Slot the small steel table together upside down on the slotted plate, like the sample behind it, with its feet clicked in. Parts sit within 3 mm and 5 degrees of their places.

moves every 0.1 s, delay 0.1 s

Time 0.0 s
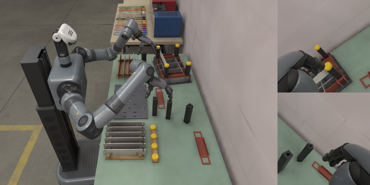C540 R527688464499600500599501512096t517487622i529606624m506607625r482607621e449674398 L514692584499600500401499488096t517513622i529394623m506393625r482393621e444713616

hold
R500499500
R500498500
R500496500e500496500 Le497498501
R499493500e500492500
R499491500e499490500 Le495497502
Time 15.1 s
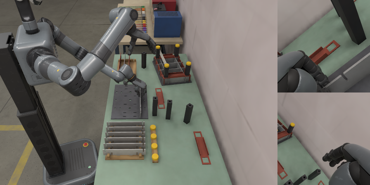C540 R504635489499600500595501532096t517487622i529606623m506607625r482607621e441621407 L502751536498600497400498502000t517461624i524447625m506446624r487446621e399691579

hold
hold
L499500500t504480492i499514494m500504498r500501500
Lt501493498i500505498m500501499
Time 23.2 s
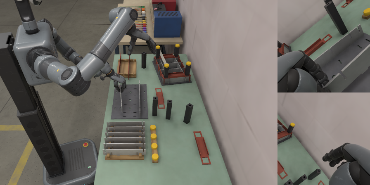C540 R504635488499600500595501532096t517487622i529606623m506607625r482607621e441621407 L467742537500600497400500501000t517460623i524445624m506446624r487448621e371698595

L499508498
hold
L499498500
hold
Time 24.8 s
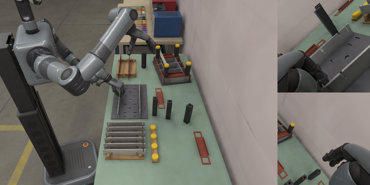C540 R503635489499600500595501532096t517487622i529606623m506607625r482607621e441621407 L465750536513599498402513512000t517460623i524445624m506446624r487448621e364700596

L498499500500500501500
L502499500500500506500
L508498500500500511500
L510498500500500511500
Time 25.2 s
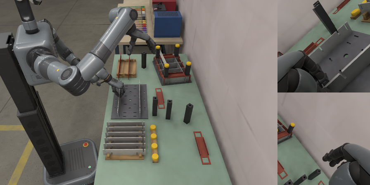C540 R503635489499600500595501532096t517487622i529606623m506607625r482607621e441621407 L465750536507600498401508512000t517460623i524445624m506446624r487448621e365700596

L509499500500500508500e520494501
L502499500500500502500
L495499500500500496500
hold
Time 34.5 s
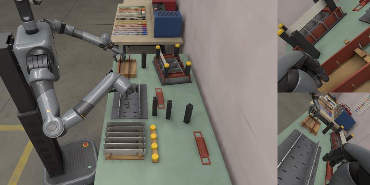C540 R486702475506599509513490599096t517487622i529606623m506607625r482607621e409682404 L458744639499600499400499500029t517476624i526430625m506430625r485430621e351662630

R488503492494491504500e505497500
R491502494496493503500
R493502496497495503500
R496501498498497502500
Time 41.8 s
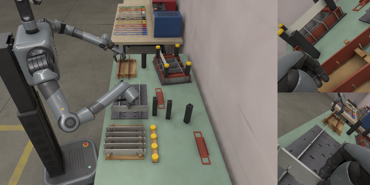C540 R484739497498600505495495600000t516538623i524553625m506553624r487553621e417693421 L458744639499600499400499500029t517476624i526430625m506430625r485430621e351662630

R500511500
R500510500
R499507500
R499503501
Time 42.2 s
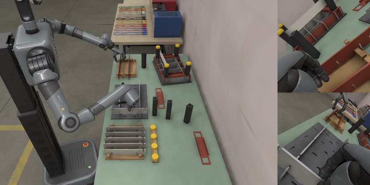C540 R484744497498600505495495600000t516538623i524553625m506553624r487553621e416693421 L458744639499600499400499500029t517476624i526430625m506430625r485430621e351662630

R500501500
R500500499
R500502499
R499505500
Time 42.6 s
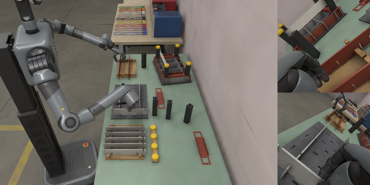C540 R484745497498600505495495600000t516538623i524553625m506553624r487553621e416694422 L458744639499600499400499500029t517476624i526430625m506430625r485430621e351662630

R499508500
R500508500
R500506500
R500504500
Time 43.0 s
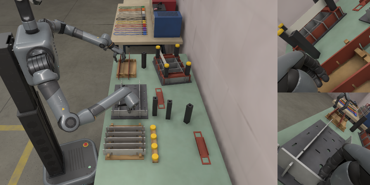C540 R484749497498600505495495600000t516538623i524553625m506553624r487553621e416694422 L458744639499600499400499500029t517476624i526430625m506430625r485430621e351662630

R499503500
R499502500
hold
hold
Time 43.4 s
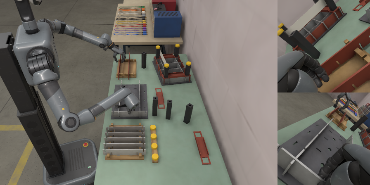C540 R484750497498600505495495600000t516538623i524553625m506553624r487553621e415695423 L458744639499600499400499500029t517476624i526430625m506430625r485430621e351662630

R500500500t502512496i499492497m500497498r500499500
R500499500t501500500i500499500m500499500r500499500
Rt500499500i500501500m500501500r500501500
Rt500499500i500501500m500502500r500502500
Rt500499500i500502500m500503500r500503500
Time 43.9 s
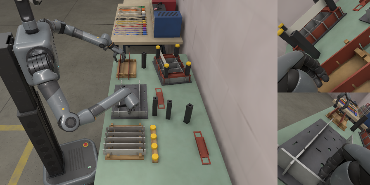C540 R484750497498600505495495600001t517536623i524554625m506554624r487553621e416695423 L458744639499600499400499500029t517476624i526430625m506430625r485430621e351662630

Rt500498500i500503500m500503500r500503500
R500496500t500491500i501510499m500509500r499509499
R500491500t500487500i501514499m500513500r499514500
R499483499t500491500r499512500
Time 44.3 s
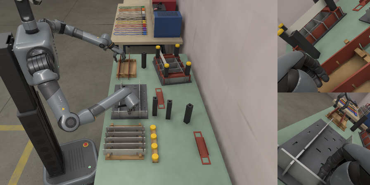C540 R484750497498600505495495600009t517533623i525559625m506559624r486558621e416695423 L458744639499600499400499500029t517476624i526430625m506430625r485430621e351662630

R499478496
R497478483m500502500e493496488
R496482469499501500500r500501500
R494489459499502500500
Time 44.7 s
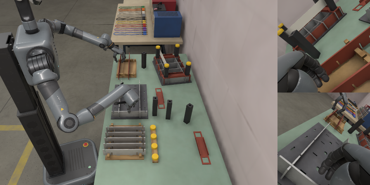C540 R484741494498600505495495600029t517524623i526570624m506569624r485570621e415693420 L458744639499600499400499500029t517476624i526430625m506430625r485430621e351662630

R494494454499502500500
R494497453498501500500
R495498456498501500500
R496501462499502500500
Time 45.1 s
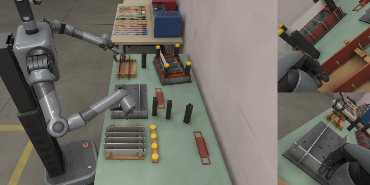C540 R481738475499600503498497600030t517524623i526570624m506570624r485570621e407689410 L458744639499600499400499500029t517476624i526430625m506430625r485430621e351662630

R496506470499501500500
R497511482
R499513492499500500500
R500509498
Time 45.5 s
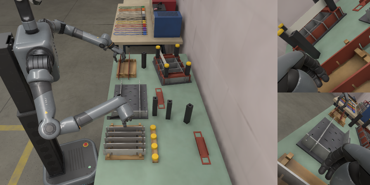C540 R480740463499600502499498600030t517524623i526570624m506570624r485570621e402686405 L458744639499600499400499500029t517476624i526430625m506430625r485430621e352662630

hold
hold
hold
R499505499t500502500i500499500m500498500r500497500
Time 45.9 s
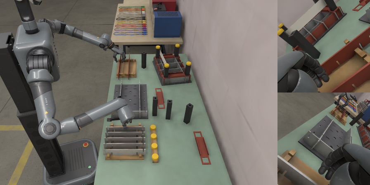C540 R480743462499600501499499600030t517524623i526570624m506570624r485570621e401686405 L458744639499600499400499500029t517476624i526430625m506430625r485430621e351662630

R499511498t500505500i500497500m500495500r500495500
R500513499
R500511500500501500500t500504500i500497500m500495500r500495500
R500508500t500503500i500497500m500495500r500495500
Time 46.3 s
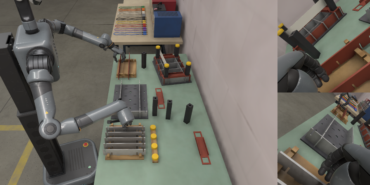C540 R480747461499600501500499600022t517528623i525567624m506565624r486566621e401687406 L458744639499600499400499500029t517476624i526430625m506430625r485430621e351662630

R500504500t500503500i500497500m500495500r500495500
R500501500t500503500i500497500m500495500r500495500
Rt500504500i500497500m500495500r500495500
Rt500504500i500497500m500495500r500495500
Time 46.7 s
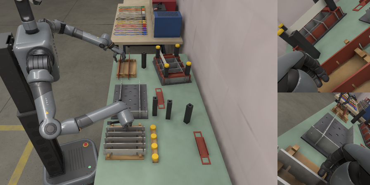C540 R480749461499600501500499600013t517532623i525564624m506559625r486559621e401688407 L458744639499600499400499500029t517476624i526430625m506430625r485430621e351662630

Rt500504500i500497500m500495500r500495500
Rt500504500i500497500m500495500r500495500
Rt500504500i500497500m500500499
Rt500502500i500497500m500501499r500500499
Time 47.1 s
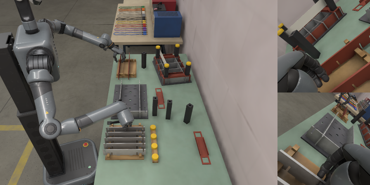C540 R480749462499600501500499600005t517536624i525560624m506554625r487554621e401688407 L458744639499600499400499500029t517476624i526430625m506430625r485430621e351662630

Rt500499500i500496501r500501499
hold
Ri500495500
Rt501506499i500496499m500499500
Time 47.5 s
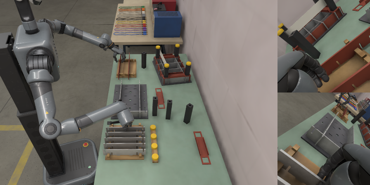C540 R480749461499600501500499600004t517535624i524556625m506556624r487555621e401688407 L458744639499600499400499500029t517476624i526430625m506430625r485430621e351662630

Rt502516495i499492497m500496499r500498499
Rt503524490i499488494m500494497r500497499
Rt503524489i499486493m500493496
Rt503524490r500497499
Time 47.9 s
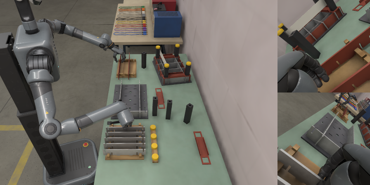C540 R480749461499600501500499600000t517539623i524554624m506555624r487555621e401688407 L458744639499600499400499500029t517476624i526430625m506430625r485430621e351662630

Rt503523490m500492497r500496499
Ri499486494
R500498500
R500492500
R500485499
R500477500
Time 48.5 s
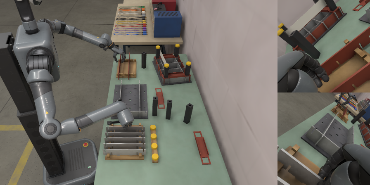C540 R480748461499600501500499600000t517539623i524554624m506555625r487555621e401688406 L458744639499600499400499500029t517476624i526430625m506430625r485430621e351662630

R500470501r500495498
R500465508
R501466518500499500500
R504476533
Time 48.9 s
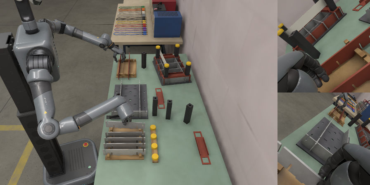C540 R480736462500600501500499600000t517539623i524555625m506554624r487553621e402685404 L458744639499600499400499500029t517476624i526430625m506430625r485430621e351662630

R506489546501499501500
R506495552502499501500
R506496551e521512524
R505497550501499500500
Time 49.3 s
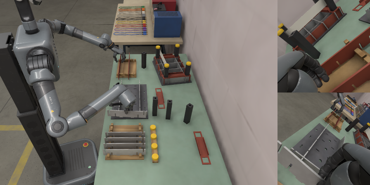C540 R482730480498600502499498600000t517539623i524555625m506554624r487553621e410687409 L458744639499600499400499500029t517476624i526430625m506430625r485430621e351662630

R504498549501499500500
R504501542502499500500
R503505533
R502509520
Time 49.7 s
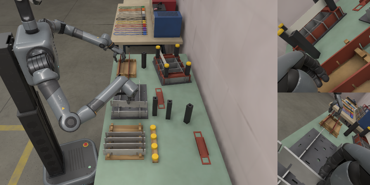C540 R484730501498600503497497600000t517539623i524555625m506554624r487553621e419691420 L458744639499600499400499500029t517476624i526430625m506430625r485430621e351662630

R501511509
R499508502
R499502500
hold
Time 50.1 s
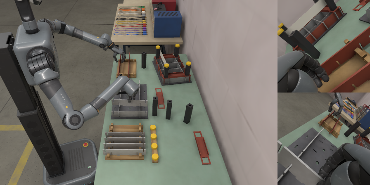C540 R485734506498600504497496600000t517539623i524555625m506554624r487553621e421693424 L458744639499600499400499500029t517476624i526430625m506430625r485430621e351662630

hold
R499502499501497498500
R498506498501495498500
R498506498
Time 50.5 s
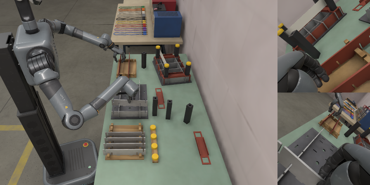C540 R484735506499600504495496600000t517539623i524555625m506554624r487553620e420693424 L458744639499600499400499500029t517476624i526430625m506430625r485430621e352662630

R499504499500499499500
R499505500
R499507500
R500509500
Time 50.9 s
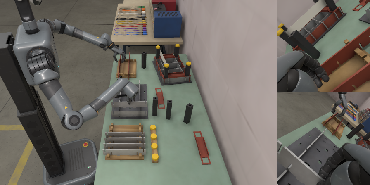C540 R484737506500600505492495600000t517539623i524555625m506554624r487553620e420693424 L458744639499600499400499500029t517476624i526430625m506430625r485430621e352662630

R500510500
R500511500
R500510499
R500506500
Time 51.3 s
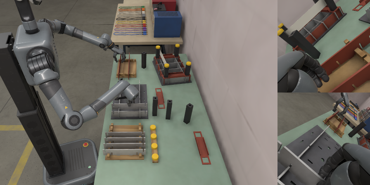C540 R484742506500600505492495600000t517539623i524555625m506554624r487553620e419694425 L458744639499600499400499500029t517476624i526430625m506430625r485430621e351662630

R499503501
R499501500
R500501499m500492495
R500502499
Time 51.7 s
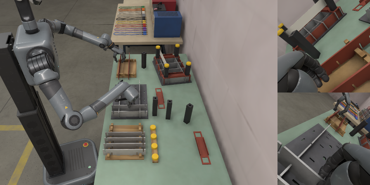C540 R484745506501600505492495600000t517539623i524555625m506554624r487553620e419694425 L458744639499600499400499500029t517476624i526430625m506430625r485430621e351662630

R500505500
R500507500
R500508500
R500506500
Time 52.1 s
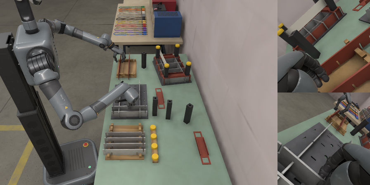C540 R484748506500600505492495600000t517539623i524555625m506554624r487553620e419694426 L458744639499600499400499500029t517476624i526430625m506430625r485430621e351662630

R500505500
R500503500
R500502500
hold
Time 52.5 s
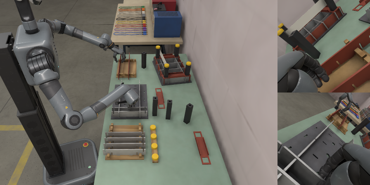C540 R484750506500600505492495600000t517539623i524555625m506554624r487553620e418695426 L458744639499600499400499500029t517476624i526430625m506430625r485430621e351662630

hold
Rt502517493i499489495m500494497r500498499
Rt501506498i500496499m500498499r500499500
Rt500499500i500501500m500501500r500501500
Rt500499500i500501500m500501500r500502500
Rt500499500i500502500m500502500r500502500
R500499500t500498500i500502500m500502500r500503500
R500496500t500494500i501506500m500506500r499507500
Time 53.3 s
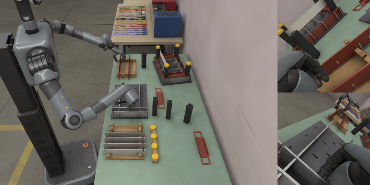C540 R484750506501600505492495600003t517537623i524557625m506556624r487555621e418695426 L458744639499600499400499500029t517476624i526430625m506430625r485430621e352662630

R500491500t500489500i501511500m500511500r499512500
R500482499t500489500i501511500m500512500r499512500
R499475495
R498477479r500504500
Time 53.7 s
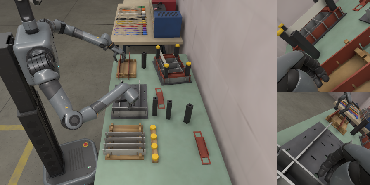C540 R484746506501600505492495600022t517527623i525567625m506566624r486566621e419694425 L458744639499600499400499500029t517476624i526430625m506430625r485430621e351662630

R496484462499501500500e486493477
R496491451499502501500
R496496447499502501500
R496498446499502501500
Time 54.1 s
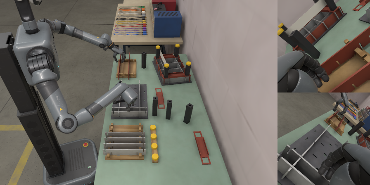C540 R483739492501600504494496600029t517524623i526570625m506570624r485570621e414691416 L458744639499600499400499500029t517476624i526430625m506430625r485430621e351662630

R496498447499502501500
R496498447498502501500
R496499448498502500500
R497502454499502500500
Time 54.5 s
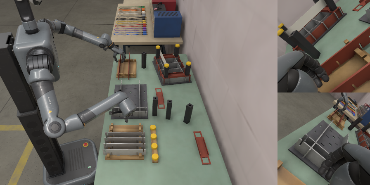C540 R481738469500600503497497600029t517524623i526570625m506570624r485570621e405685406 L458744639499600499400499500029t517476624i526430625m506430625r485430621e352662630

R497506463499502501500
R498510477
R500513489
R500509497
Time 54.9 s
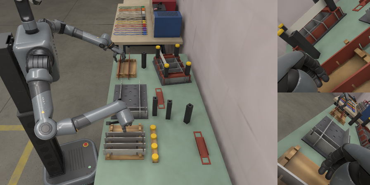C540 R480741452500600501500499600029t517524623i526570625m506570624r485570621e400682401 L458743639499600499400499500029t517476624i526430625m506430625r485430621e352662630

hold
hold
R500500500
R500501500t500502501i500497500m500498501r500498500
